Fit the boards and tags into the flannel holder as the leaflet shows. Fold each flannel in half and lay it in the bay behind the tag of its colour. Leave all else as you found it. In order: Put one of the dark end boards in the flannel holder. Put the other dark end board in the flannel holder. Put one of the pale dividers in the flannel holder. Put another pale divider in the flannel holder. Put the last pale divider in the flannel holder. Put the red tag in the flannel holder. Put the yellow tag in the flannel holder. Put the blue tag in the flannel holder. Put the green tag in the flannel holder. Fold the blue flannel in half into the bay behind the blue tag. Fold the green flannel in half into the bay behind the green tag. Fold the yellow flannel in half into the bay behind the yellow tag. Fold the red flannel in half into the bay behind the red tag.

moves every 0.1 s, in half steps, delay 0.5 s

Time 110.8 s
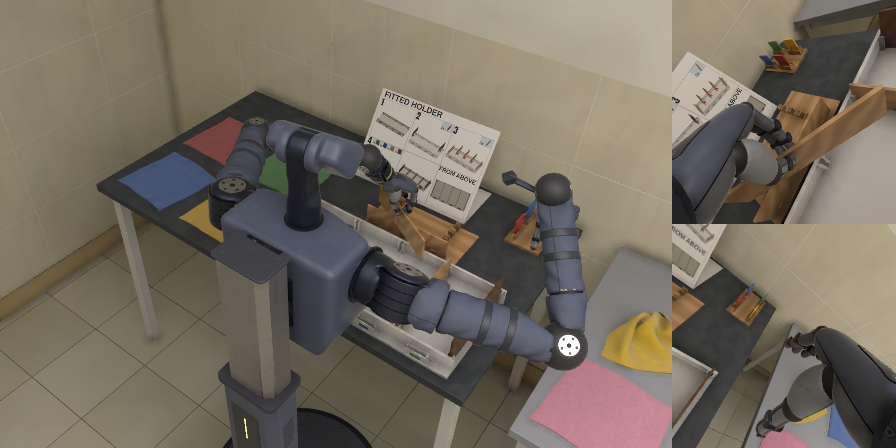C541 R626752541500600500559500581096t515488623i521606624m504606625r487607622l472604602e614751456 L550794605502600499404502473000t515462624i523446625m507447625r490457556l478458551e449746626

L480500467498530498500
L480500469498530500500
L480500469500532500500
L480500469500530500500
L480502467498530500500
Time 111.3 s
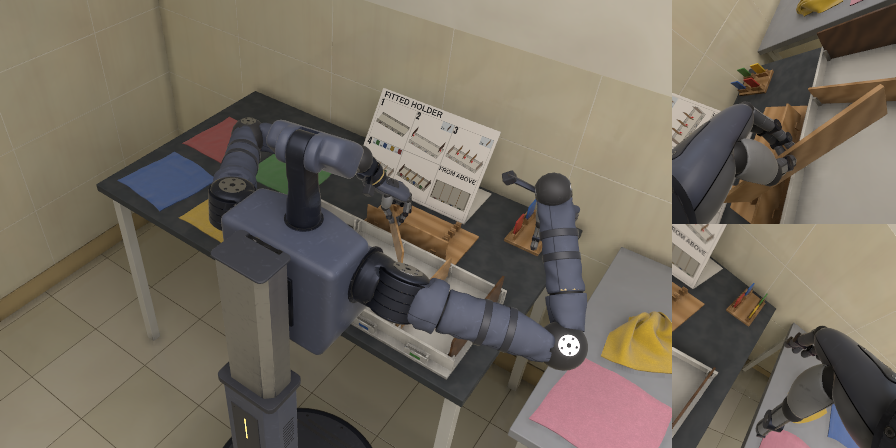C541 R626752541500600500559500581096t515488623i521606624m504606625r487607622l472604602e614751456 L545794597503600499400503499000t515462624i523446625m507447625r490457556l478458551e445747626

L482502468498530500500
L482506469500530498500
L482512469500528498500
L483514474500524500500
L487514476500522500500
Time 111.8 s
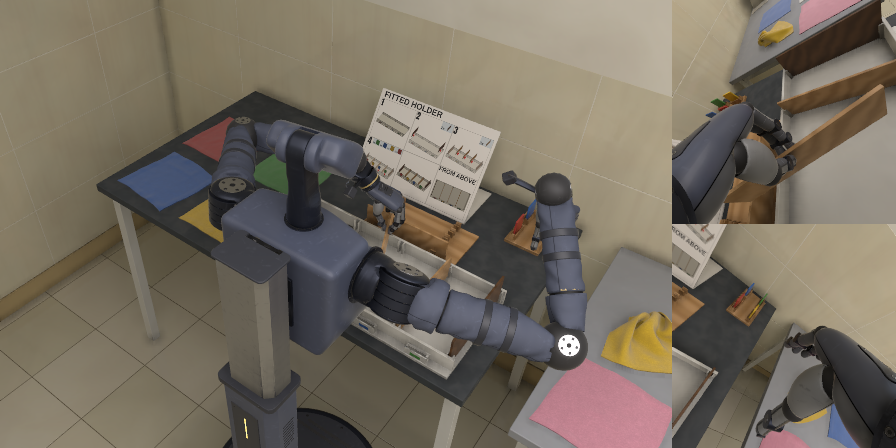C541 R626752541500600500559500581096t515488623i521606624m504606625r487607622l472604602e614751456 L539794588503600497404504528000t515462624i523446625m507447625r490457556l478458551e441746626

L488516480498518500500
L492518487498512500500e498506500
L495518493500506500500e500502500
L498518498
L498512498500502500500
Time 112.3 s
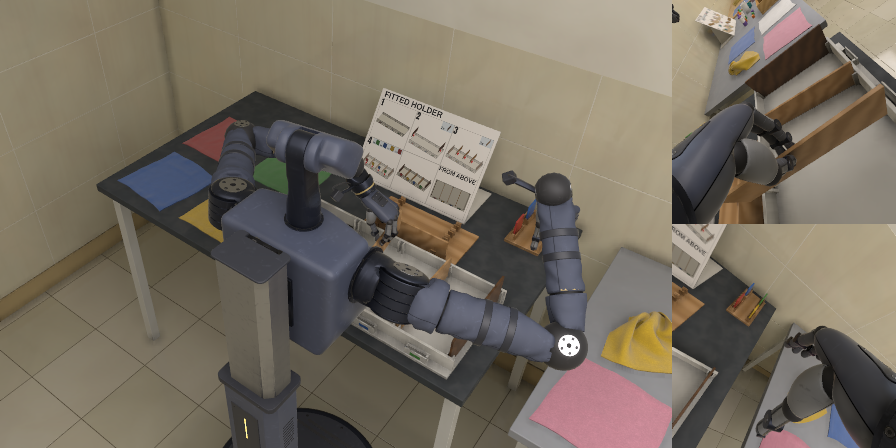C541 R626752541500600500559500581096t515488623i521606624m504606625r487607622l472604602e614751456 L534797579503600497416505554000t515462624i523446625m507447625r490457556l478458551e440749626

hold
L500498500
hold
hold
hold
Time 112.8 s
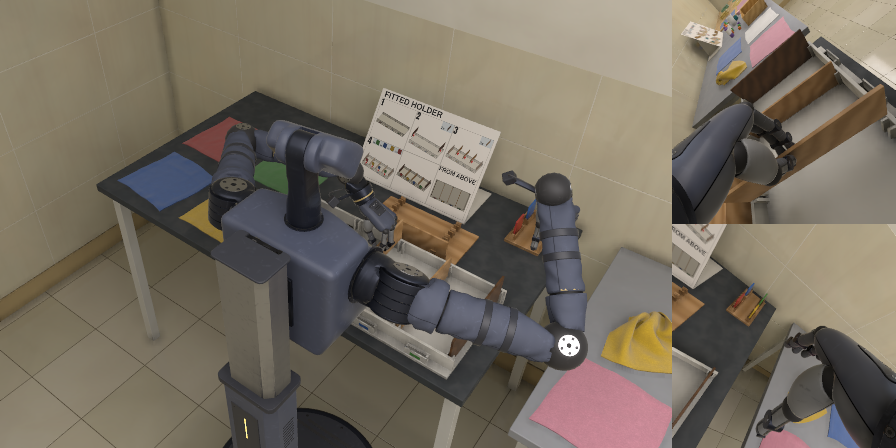C541 R626752541500600500559500581096t515488623i521606624m504606625r487607622l472604602e614751456 L533802577503600496419505559000t515462624i523446625m507447625r490457556l478458551e440751626

L500502500t501478491i498510496m498513492
L500504500502502500500
L500504500
L500504500502502502500
L500504500502504502500t501478491m501512494
L500504500
L500504498502502500500
L500504498502502500500
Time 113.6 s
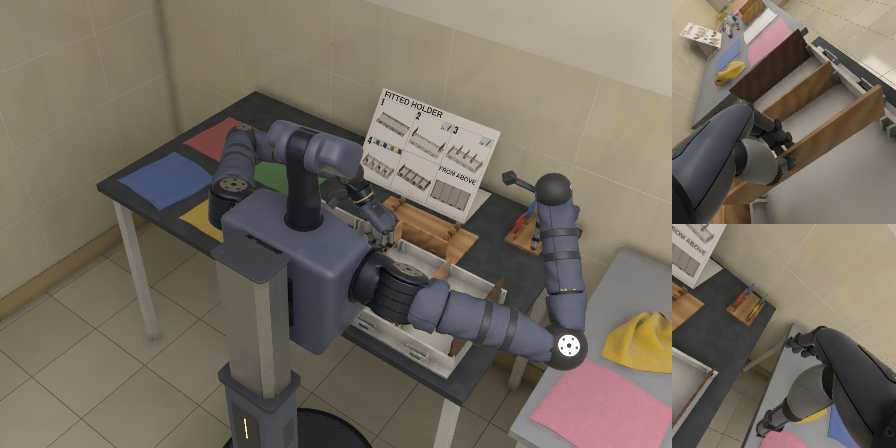C541 R626752541500600500559500581096t515488623i521606624m504606625r487607622l472604602e614751456 L533803577503600497420504560000t515462624i524446625m504448625r490457556l478458551e441751626

L500506500502502500500i498509496m498513492
L500508500
L500508500
L500508500m504511495
L498512500
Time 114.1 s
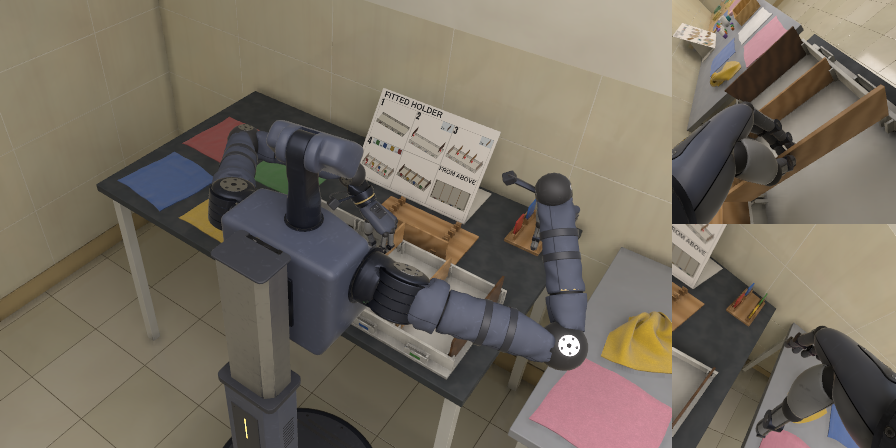C541 R626752541500600500559500581096t515488623i521606624m504606625r487607622l472604602e614751456 L533804577502600498422503562000t515462624i524446625m507447625r490457556l478458551e442752626

L498514500
L498514500
hold
Lt499478491i497510496m499512493
hold
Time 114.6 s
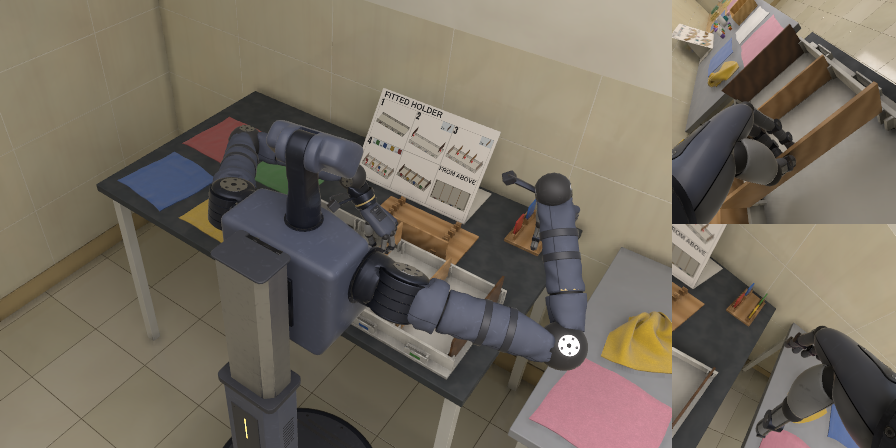C541 R626752541500600500559500581096t515488623i521606624m504606625r487607622l472604602e614751456 L533805577502600499422502563000t515462624i524446625m504448625r490457556l478458551e442752626

hold
L498508502
L498502504
L500498504
L500494502
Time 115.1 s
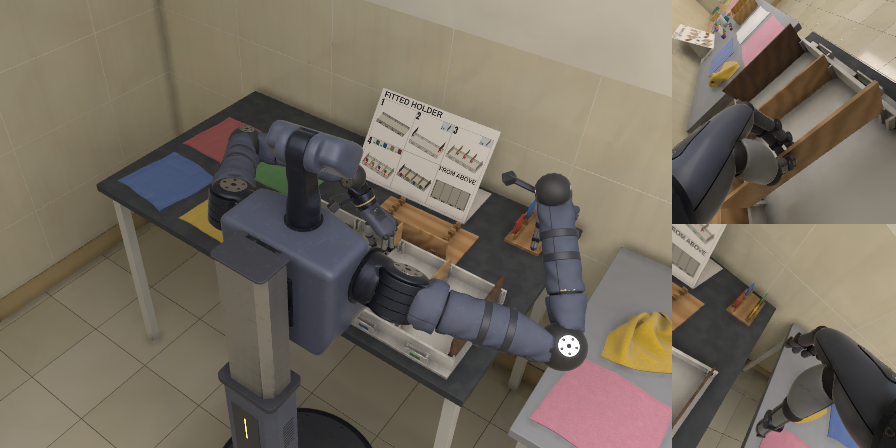C541 R626752540500600500559500581096t515488623i521606624m504606625r487607622l472604602e614751456 L534806577502600499422503563000t515462624i523446625m503448625r490457556l478458551e442753626

L500492500500502500500
L498492500
L500496500498502498500
L500498500498504498500
hold
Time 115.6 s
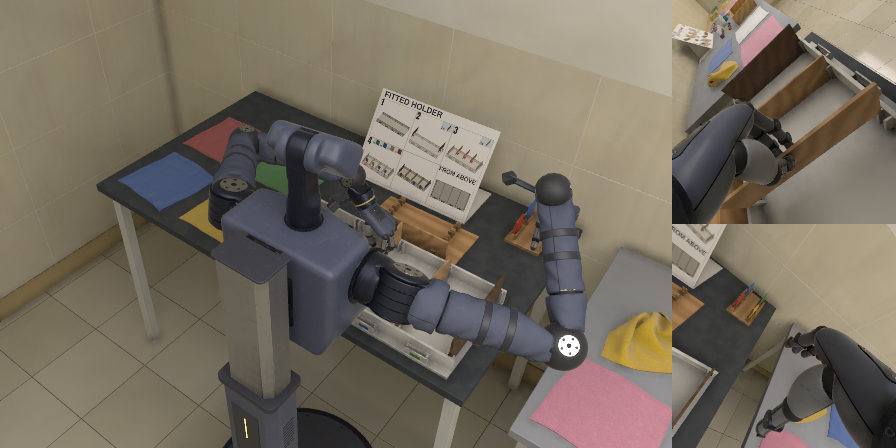C541 R626752541500600500559500581096t515488623i521606624m504606625r487607622l472604602e614751456 L533805577502600499422502563000t514463624i523446625m502448624r490457556l478458551e442752626

L500500500498504500500
L500500500t500478491i498511495m503512493
L500498500500502498500
L498498502500504498500
hold
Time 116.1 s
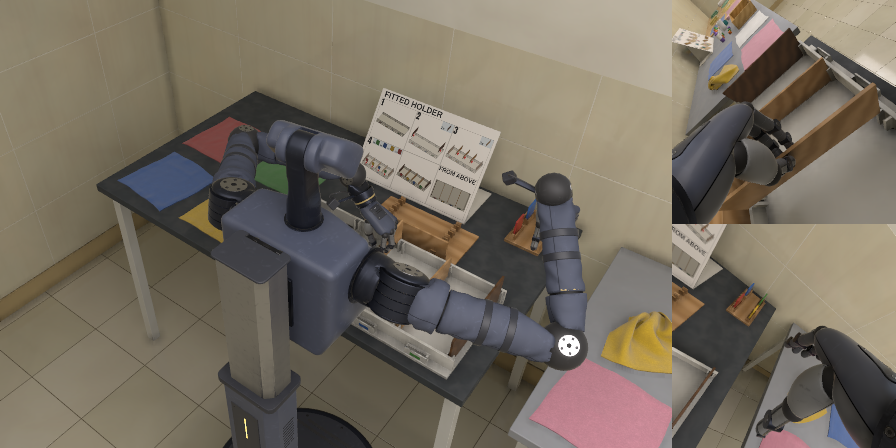C541 R626752541500600500559500581096t515488623i521606624m504606625r487607622l472604602e614751456 L533804578503600498424503565000t514462624i523446625m502448624r490457556l478458551e442752626

L500500500498502500500
hold
Lt499477491m504513493
hold
hold
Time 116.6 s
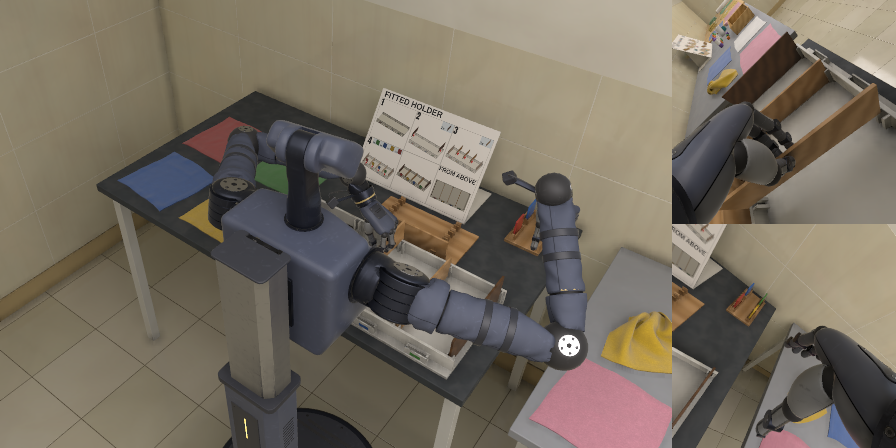C541 R626752541500600500559500581096t515488623i521606624m504606625r487607622l472604602e614751456 L533804578503600497426505567000t513463624i523446625m501449624r490457556l478458551e441753625

hold
L498500498502500502500
L498500498501500504500
L500500498500500504500
L500502498500500504500t499477490m504513492
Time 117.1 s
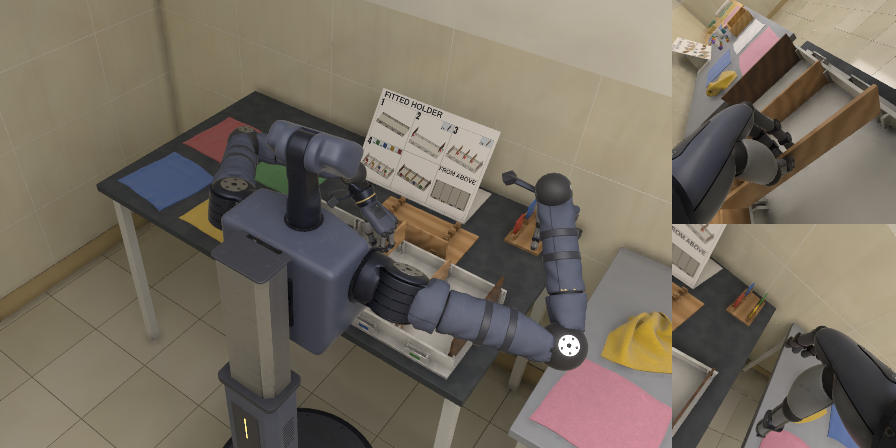C541 R626752541500600500559500581096t515488623i521606624m504606625r487607622l472604602e614751456 L533804578504600496426505568000t513463624i523446625m501449625r490457556l478458551e442753625

L500504498
L500506500
L500510500
L500510500
L500508500
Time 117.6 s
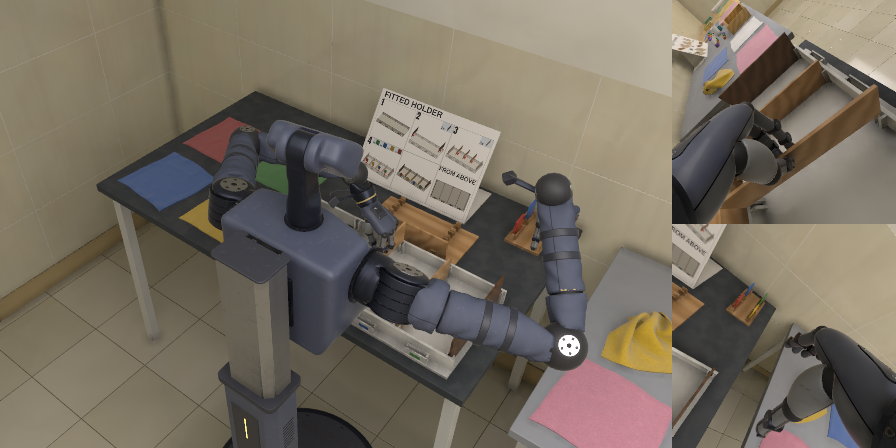C541 R626752541500600500559500581096t515488623i521606624m504606625r487607622l472604602e614751456 L533804577500600497426503568000t513463624i523446625m501449625r490457556l478458551e443753626

L500506500
hold
hold
hold
L498508500
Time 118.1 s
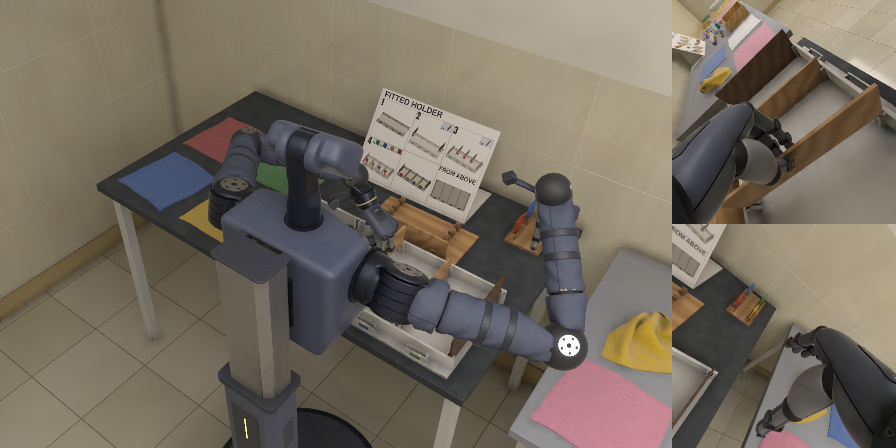C541 R626752541500600500559500581096t515488623i521606624m504606625r487607622l472604602e614751456 L533807577500600497426502567000t513463624i523446625m502448625r490457556l478458551e443754625

L498516500
L500518500
L500520500
L500520498
L498522500e502506498
L498526500e504504499
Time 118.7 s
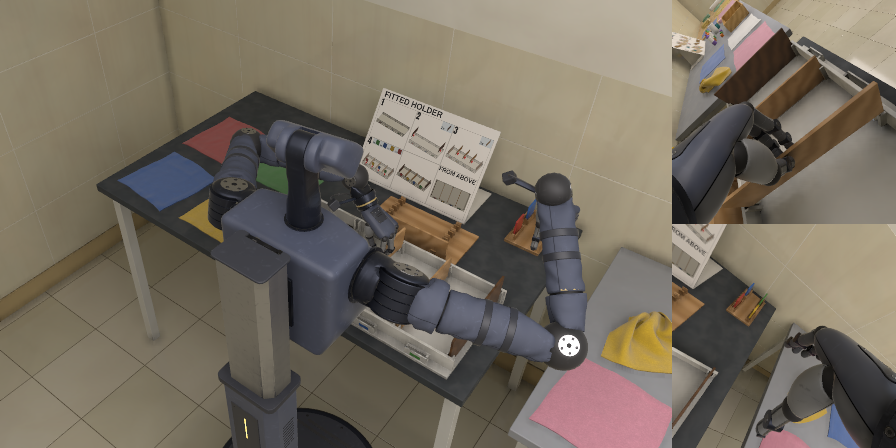C541 R626752541500600500559500581096t515488623i521606624m504606625r487607622l472604602e614751456 L533808577500600497426502568000t513463624i523447625m502448625r490457556l478458551e443754625

L498524500
L498522502
L498522502
L498524502
L500524502
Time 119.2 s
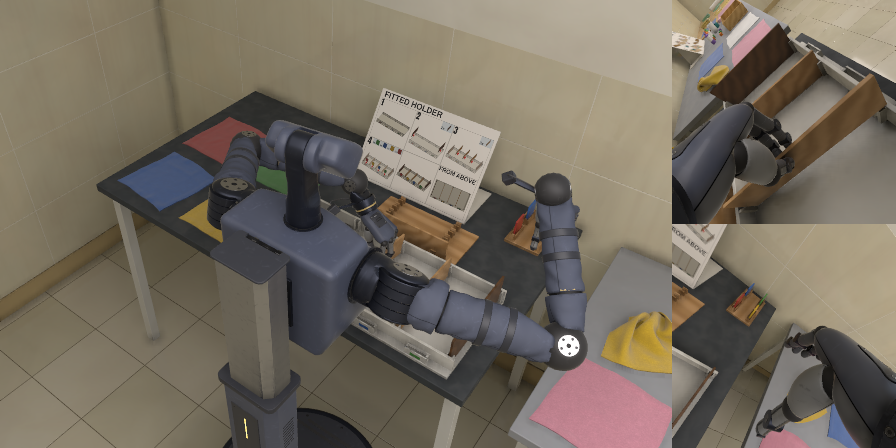C541 R625752540500600500559500581096t515488623i521606624m504606625r487607622l472604602e614751456 L533811577501600497426503567000t511464624i523447624m502449624r490457556l478458551e443756625

hold
Lt503475490i498510496m502511494
hold
Lm501509496
L498512500m498504499
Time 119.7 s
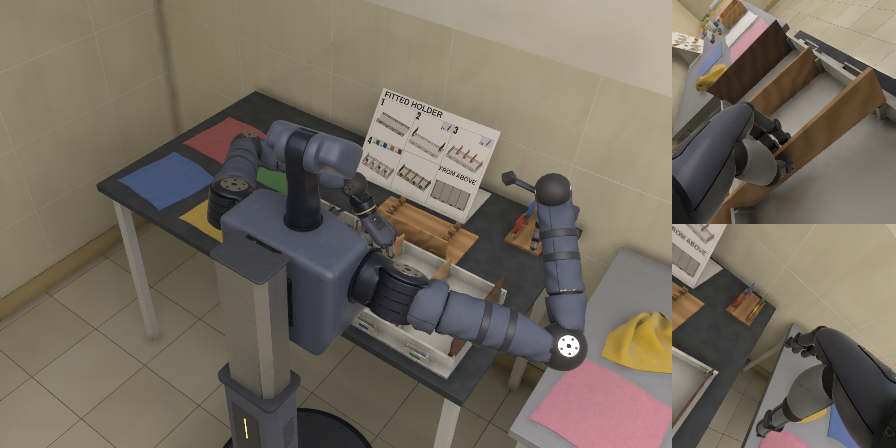C541 R625752540500600500559500581096t515488623i521606624m504606625r487607622l472604602e614751456 L533814577501600497426503567000t510464624i523448624m503450623r490457556l478458551e443757625

L496508500
L498504500t503475490m498506498
L500500500m498508496
L500496498
L500494498502502498500t504476490m499509495
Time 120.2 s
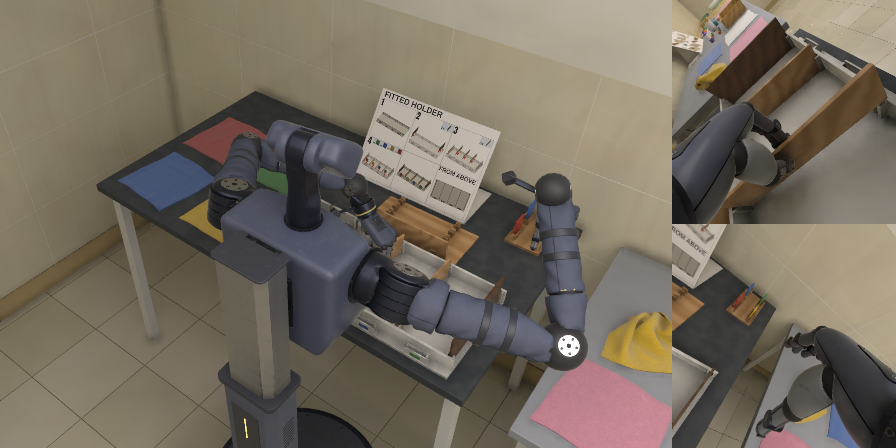C541 R626752541500600500559500581096t515488623i521606624m504606625r487607622l472604602e614751456 L533815577501600497426502567001t511464624i523448624m508449624r490457556l478458551e444757625

L500492500502500496500
L500492500
L500494498502500498500
L500494498504500497500t505476490
L500494500504500497500
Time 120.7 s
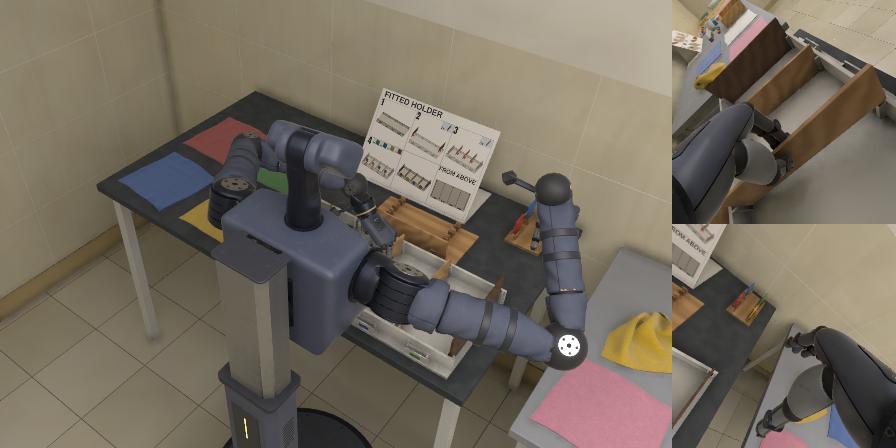C541 R626752541500600500559500581096t515488623i521606624m504606625r487607622l472604602e614751456 L533814577500600497426502567001t511463624i523447625m506448625r490457556l478458551e443757625

L500494500502500496500
L500494498502500496500
L500496500
L502496500504498499500t506476489m498510494
L502494500504498497500
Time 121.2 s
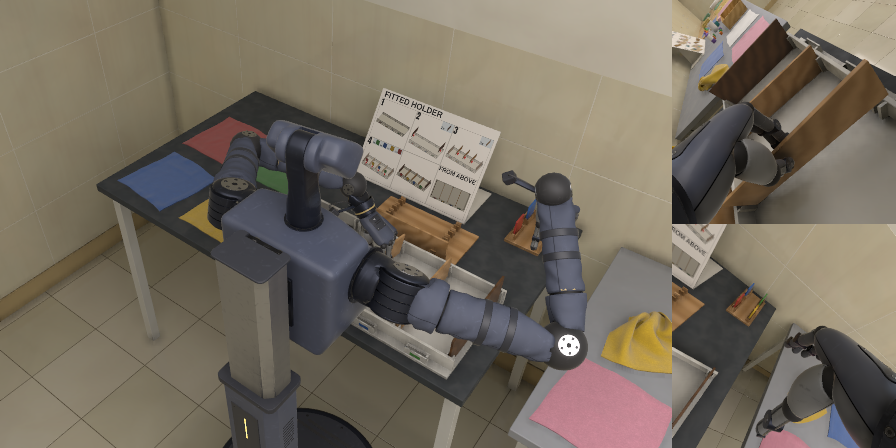C541 R626752541500600500559500581096t515488623i521606624m504606625r487607622l472604602e614751456 L533813577503600500426502567001t512463624i523447625m508448625r490457556l478458551e443756625

L500494500502500496500
L500496500502500496500
L500496500504500497500
hold
Lt506476490m498511494
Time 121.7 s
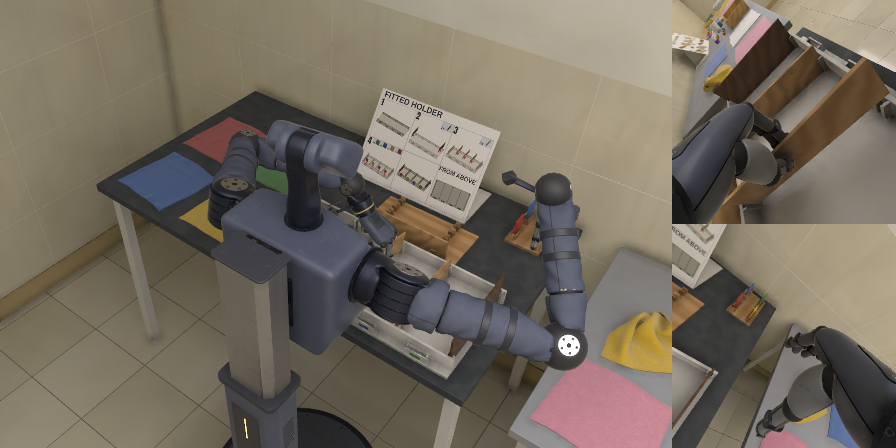C541 R626752541500600500559500581096t515488623i521606624m504606625r487607622l472604602e614751456 L534811577505600503425502566001t512463624i523447625m507447625r490457556l478458551e442755625

hold
hold
L500502500
L500504502498500498500
L500506502
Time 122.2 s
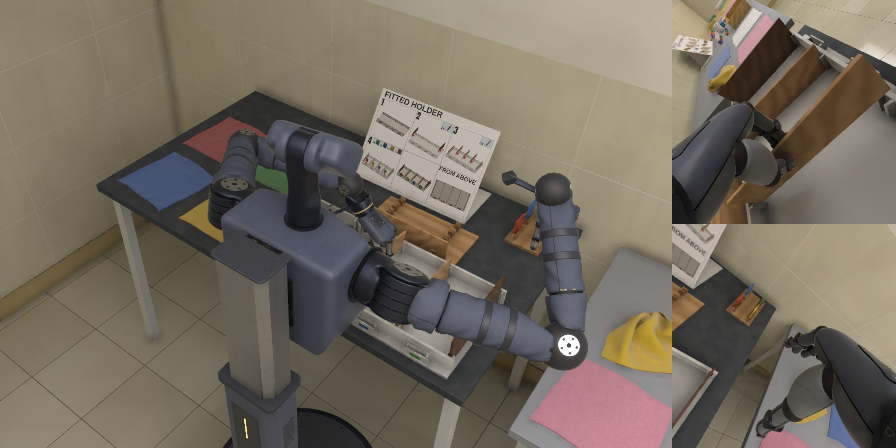C541 R626752541500600500559500581096t515488623i521606624m504606625r487607622l472604602e614751456 L534810577508600505425503566000t513463623i523447625m507447625r490457556l478458551e442755625

L502506502498500498500
L502508502498500498500t507476490m498512493
L500506502498500498500
L500506500496500498500
L500506500
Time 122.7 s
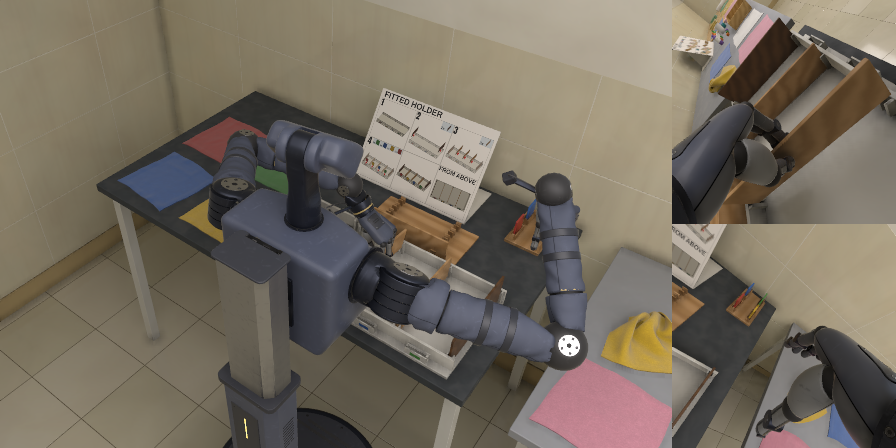C541 R626752541500600500559500581096t515488623i521606624m504606625r487607622l472604602e614751456 L534811578509600504425504566001t513463623i523447625m507447625r490457556l478458551e441755625

hold
hold
hold
L500504500
L500508500
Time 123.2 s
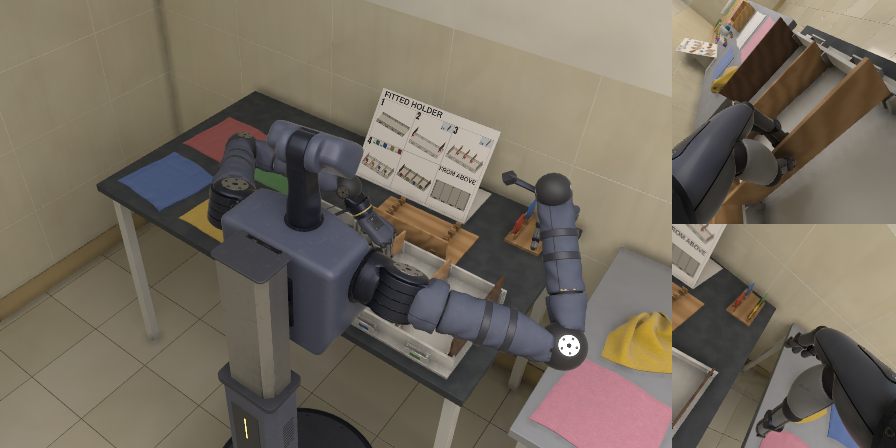C541 R626752541500600500559500581096t515488623i521606624m504606625r487607622l472604602e614751456 L534813578511599502425507566001t514463623i523447625m509448625r490457556l478458551e440757624

L500508500
L500508500t507476490m496513493
L500508500
L500508500
L500508500
L498508500
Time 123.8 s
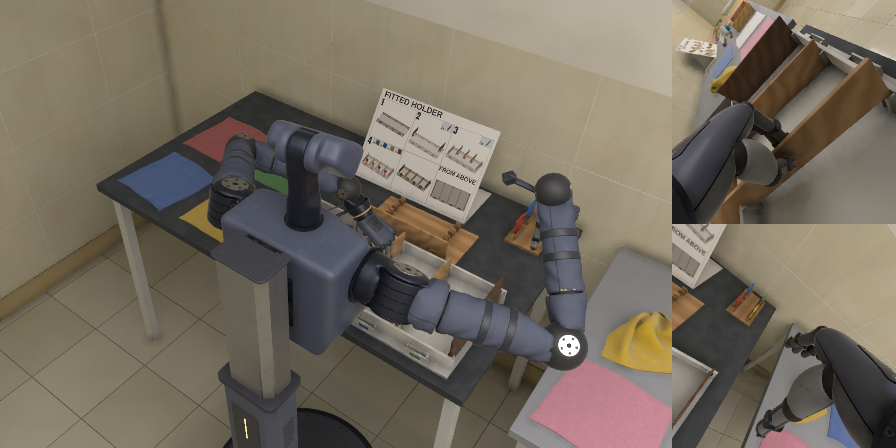C541 R626752541500600500559500581096t515488623i521606624m504606625r487607622l472604602e614751456 L534815578511599502425507566001t514463624i523447625m509448625r490457556l478458551e440758624

L498508498
L498508498
L498508498
L498508498
L500510498
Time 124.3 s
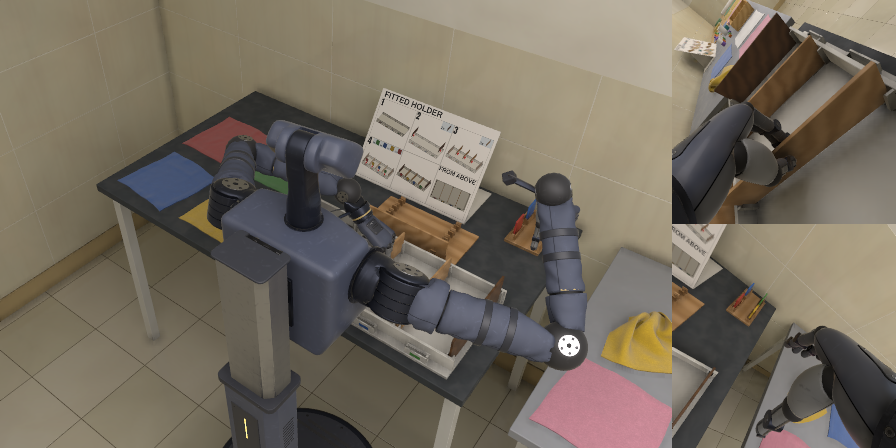C541 R626752541500600500559500581096t515488623i521606624m504606625r487607622l472604602e614751456 L534817578511599502425507566001t515463624i523447625m509448625r490457556l478458551e440759624

L500510500t507476490i498510496m496514492
L498508500
L498512500
hold
hold
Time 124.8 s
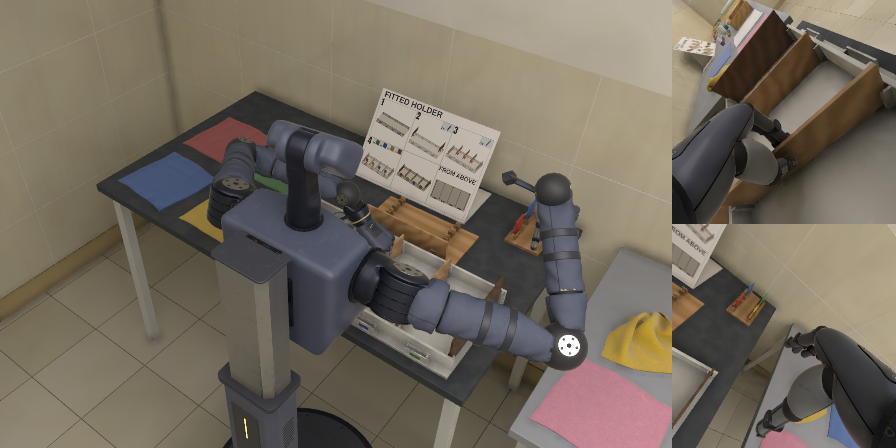C541 R626752541500600500559500581096t515488623i521606624m504606625r487607622l472604602e614751456 L534820577511599502425507566000t515463624i523447625m509448625r490457556l478458551e440761624

L498508500t504482493i499507497m498510494
L498504500t501494498i500502499m499503498
Lt500501500i500499500m500499500
Lt500502500i500498500m500498500
Lt500503500i500497500m500497500
L500500500t500504500i500496500m500496500
Lt500506500i500493500m500491500r500502503l501502502
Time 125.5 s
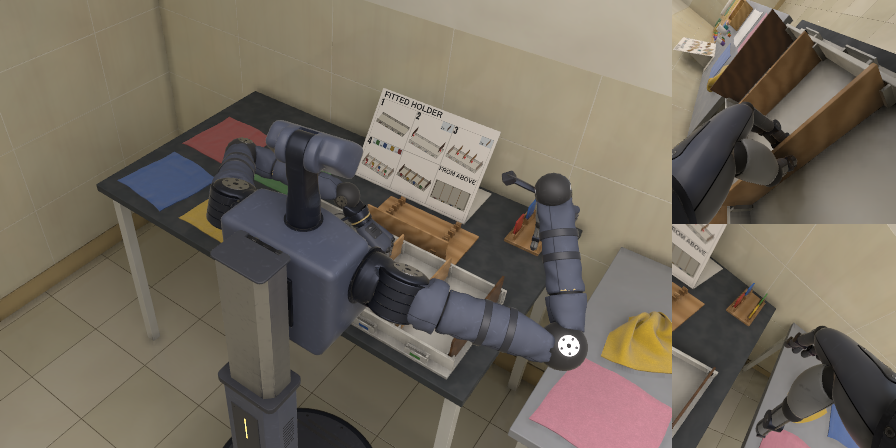C541 R626752541500600500559500581096t515488623i521606624m504606625r487607622l472604602e614751456 L534820577511599502425507566001t516463624i523447625m508448624r490457556l478458551e439761624

Lt500503500m499492500r500503504l500501503
Li501496501m499495501r500502506l500502505
L500496500m499498501
L500484500i501499500
L500470500r500500502l501500502
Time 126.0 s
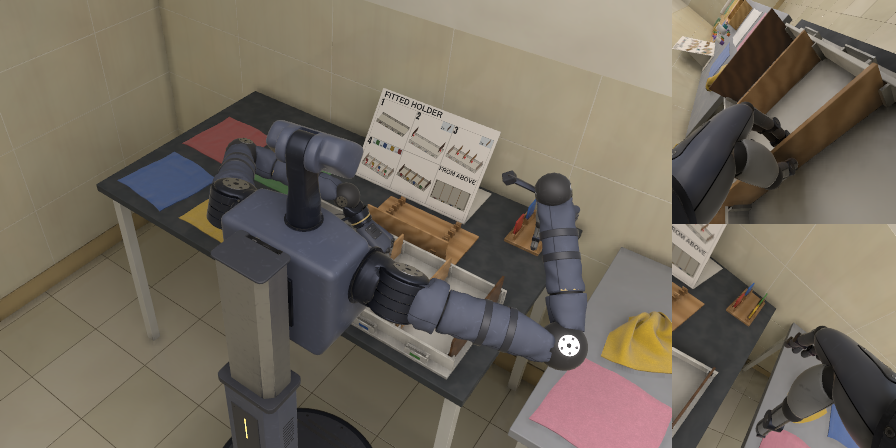C541 R626752541500600500559500581096t515488623i521606624m504606625r487607622l472604602e614751456 L534820578511599502425507566013t516469624i523441625m508442624r490458557l478459552e439761624

L500460500t499500501r500500502e501474506
L500456500r500500502l501500502
L500456500r500500502
L500460502500498500500l500500501
L503468508500492500500
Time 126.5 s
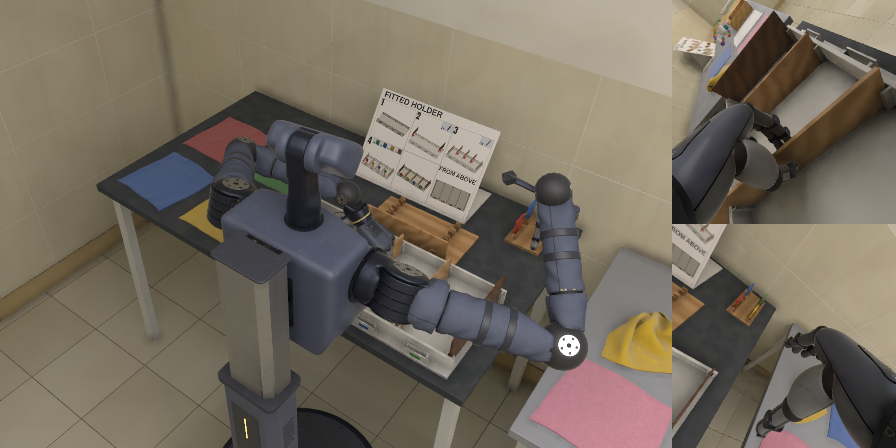C541 R626752541500600500559500581096t515488623i521606624m504606625r487607622l472604602e614751456 L534817577511599502425507566019t516470624i524437625m507436625r490460563l478461557e439760624

L508478513498484500500
L514488520498476500500
L515496526498470502500
L515498528498466502500
L517498528498466502500
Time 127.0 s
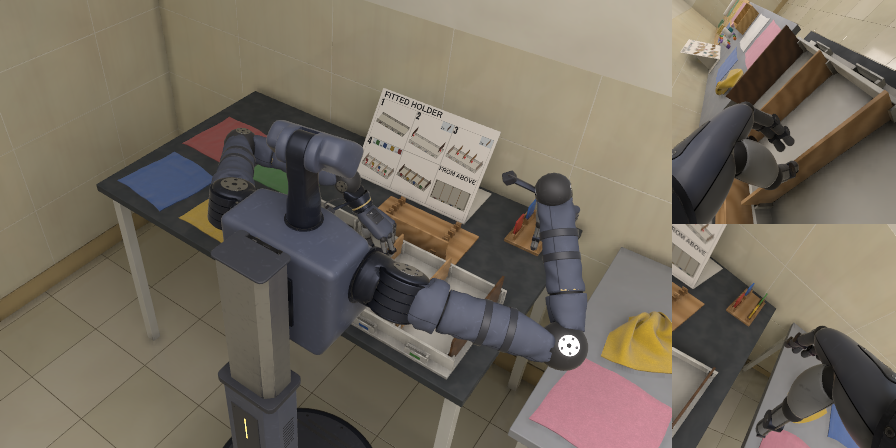C541 R626752541500600500559500581096t515488623i521606624m504606625r487607622l472604602e614751456 L534806578511599502424507565019t515470625i524437625m507436625r490460566l479461559e439754625

L517498528498466502500
L517498528498466500500
L517498528500466500500e508500501
L517498528500466502500
L517498528498468502500
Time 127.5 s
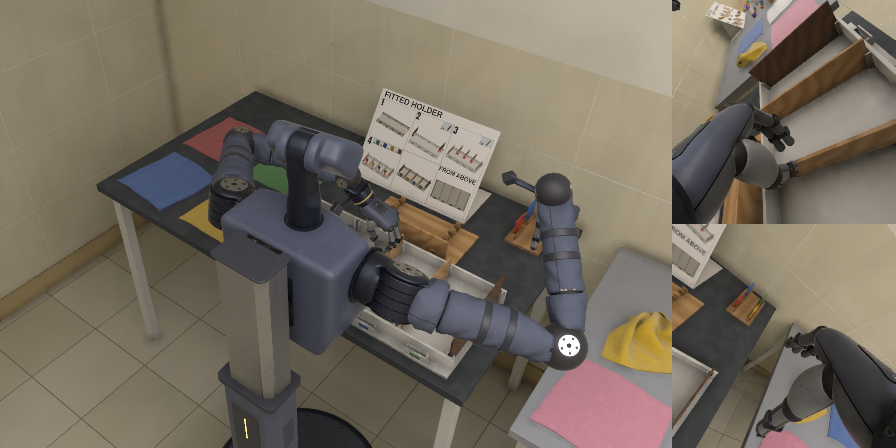C541 R626752541500600500559500581096t515488623i521606624m504606625r487607622l472604602e614751456 L538804584509600503410507542019t515470625i524437625m507436625r490460566l479461559e439753625

L517498528498468502500
L516498530498466502500
L517498528498466500500
L517498528500466500500
L515498528500466502500
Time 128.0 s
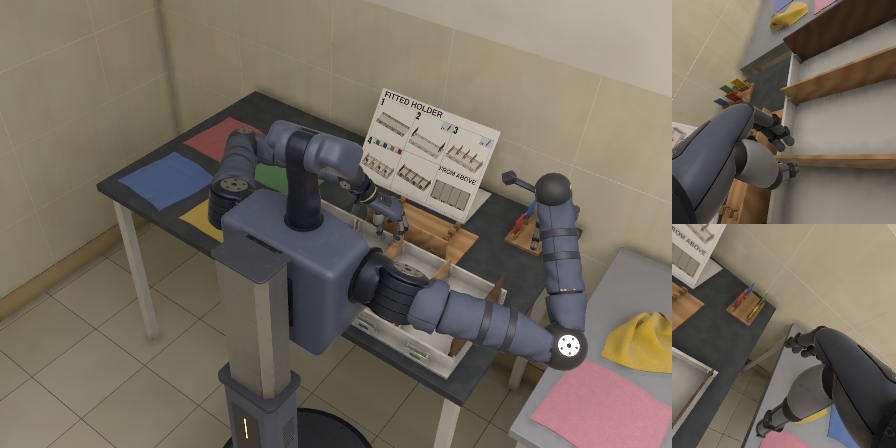C541 R626752541500600500559500581096t515488623i521606624m504606625r487607622l472604602e614751456 L542803592507600503401506511019t515470625i524437625m507436625r490460566l479461559e441754625

L517498528498466502500
L517498528498466502500
L517498528498468502500e526496499
L517498528500468502500
L517498528500466502500
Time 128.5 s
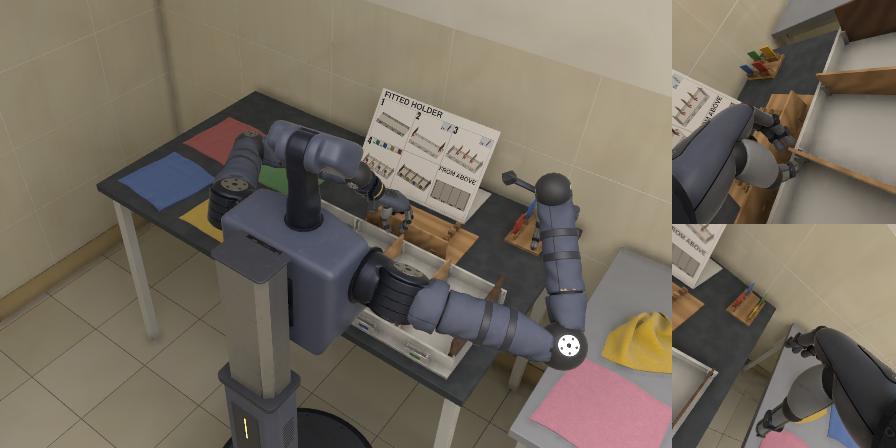C541 R626752541500600500559500581096t515488623i521606624m504606625r487607622l472604602e614751456 L547803601505600503403505478019t515470625i524437625m507436625r490460566l479461559e445756625

L517498528498466502500
L516498530498466500500
L515498528500468500500
L513498526500470502500
L513502524500472502500
